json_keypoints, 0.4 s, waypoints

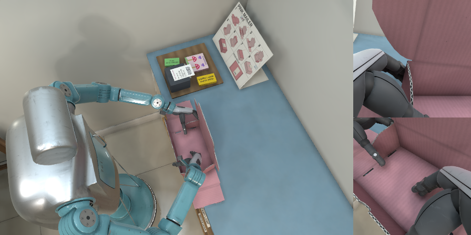R 451 -36 45, -46 48 -74, 88 32 -35, 96, tips 17 -10 123, 21 104 125, 4 109 125. L 555 104 36, 15 -82 -55, -99 -8 -15, 85, tips 15 2 126, 20 -100 126, 4 -95 125. Base. Camera 329 -442 1354, 11 43 -90, 94 -33 -4
{"right": {"points": [507.2, -94.2, 133.9, 400.3, -54.4, 65.0, 502.7, -17.7, 24.9], "thumb": [17.0, -10.2, 122.5], "index": [21.0, 103.6, 124.9], "middle": [3.8, 109.3, 124.5]}, "left": {"points": [537.0, 202.8, 102.2, 503.6, 99.8, 28.4, 606.9, 108.5, 44.2], "thumb": [15.1, 2.3, 125.7], "index": [19.8, -99.8, 126.0], "middle": [4.2, -95.3, 125.2]}, "base": [0.0, 0.0, 0.000]}

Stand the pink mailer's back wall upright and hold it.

{"right": {"points": [506.2, -95.6, 121.8, 398.1, -57.0, 54.0, 499.7, -19.3, 12.7], "thumb": [10.1, -5.5, 122.3], "index": [21.1, 104.5, 124.2], "middle": [2.9, 111.3, 124.5]}, "left": {"points": [520.8, 198.7, 80.1, 503.0, 97.4, 4.6, 586.8, 103.6, 26.5], "thumb": [15.3, -4.6, 126.2], "index": [21.1, -95.7, 127.1], "middle": [4.2, -92.0, 125.2]}, "base": [0.1, 0.1, 0.001]}
